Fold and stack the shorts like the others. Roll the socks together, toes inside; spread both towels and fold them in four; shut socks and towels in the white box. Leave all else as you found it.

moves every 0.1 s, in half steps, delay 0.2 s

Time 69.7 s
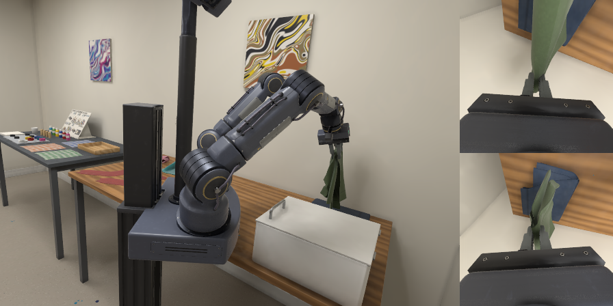C513 R615555503539588528413526542012e546494423 L637555549540587528413526542010e539486513

hold
hold
hold
hold
hold
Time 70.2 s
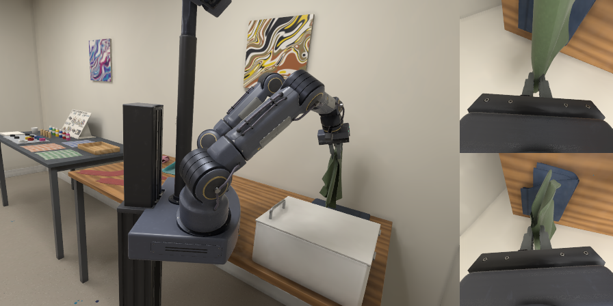C513 R615555503539588528413526542012e546494423 L637555549540587528413526542010e539486513

hold
hold
hold
hold
hold
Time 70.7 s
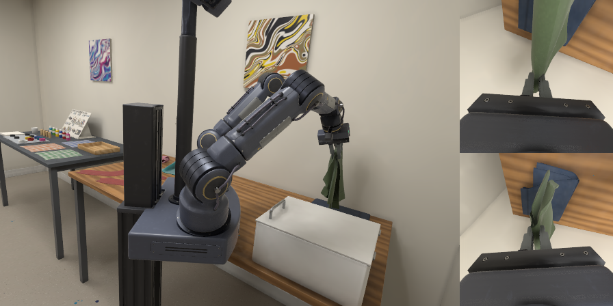C513 R615555503539588528413526542012e546494423 L637555549540587528413526542010e539486513

hold
hold
hold
hold
hold
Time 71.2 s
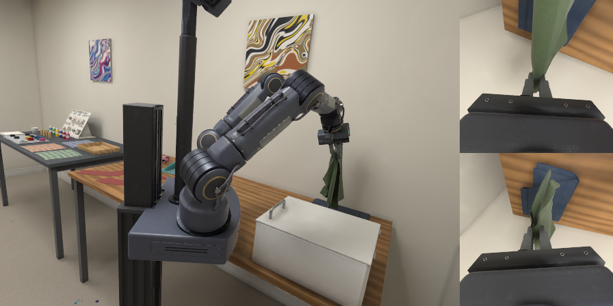C513 R615555503539588528413526542012e546494423 L637555549540587528413526542010e539486513

hold
hold
hold
hold
hold
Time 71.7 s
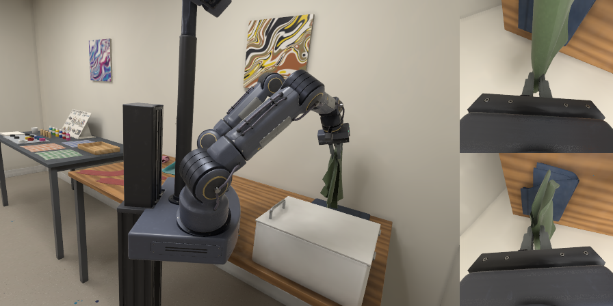C513 R615555503539588528413526542012e546494423 L637555549540587528413526542010e539486513

hold
hold
hold
hold
hold
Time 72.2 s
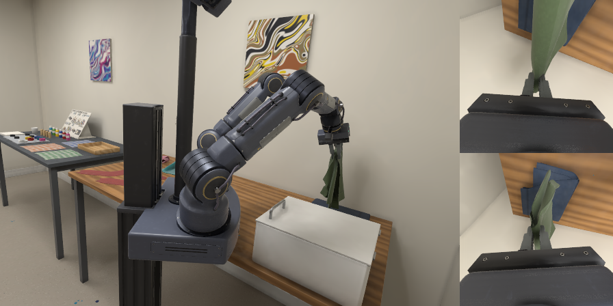C513 R615555503539588528413526542012e546494423 L637555549540587528413526542010e539486513

hold
hold
hold
hold
hold
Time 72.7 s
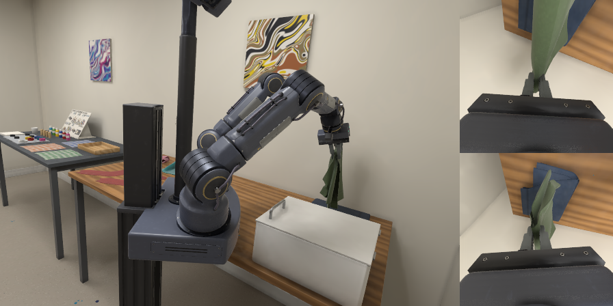C513 R615555503539588528413526542012e546494423 L637555549540587528413526542010e539486513

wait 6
L499498496
R505498493499502494500 L509498493499502496500
R513498490499504490500 L519498489497504490500
R521496489496504486500 L526498486496504486500
R525498488496504484500 L532498485496504484500
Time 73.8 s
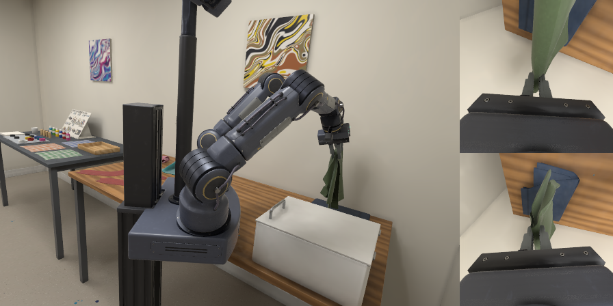C513 R616555503542587527414528543012e546494423 L638555548542587527414528543010e539487513

R528498486496504482500 L538498481496504484500
R530498484496504482500 L541498478496504482500
R534498483494504483500 L543498478495506480500
R538500483494506483500 L545496478493506481500
R538500483493506481500 L547498477494504483500
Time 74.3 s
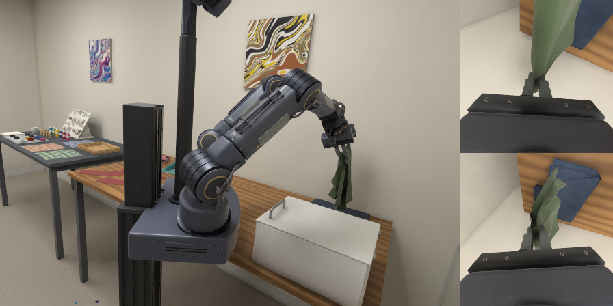C513 R623555500554581522420541544012e545493426 L648555544554581521420541544009e542489514

R538498481493504481500 L549500475494504483500
R537500479494504483500 L549500477493504481500
R541500478494504485500 L547500475494504483500
R540502480492504485500 L545500478494504485500
R540502480494502485500 L545502476494504485504
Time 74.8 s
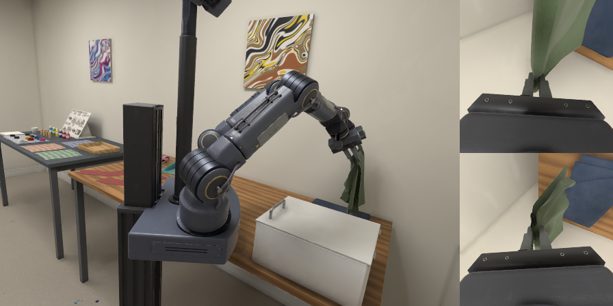C513 R634556495567573514430556544012e545495429 L661556538567573514430556544009e547495515

R538508481494502485500 L545506476494502485500
R537512479494502487504 L543512478494502487500
R534516481494502489500 L537516479494502489500
R532518481495502491500 L534518481494502489500
R526518484497502492500 L530516482497500490500
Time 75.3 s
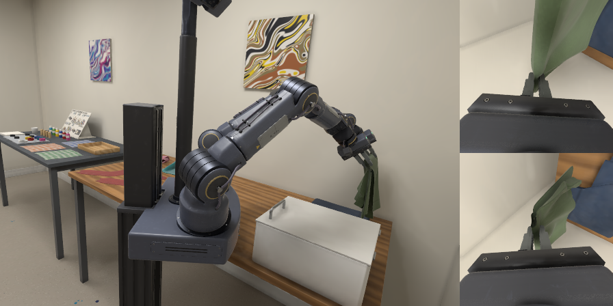C513 R645558491575565508438566542012e547499433 L673558532575566508438566542009e554503516

R520514487497500492500 L524514487497500492500
R511506490 L513508492
hold
L497496496
hold
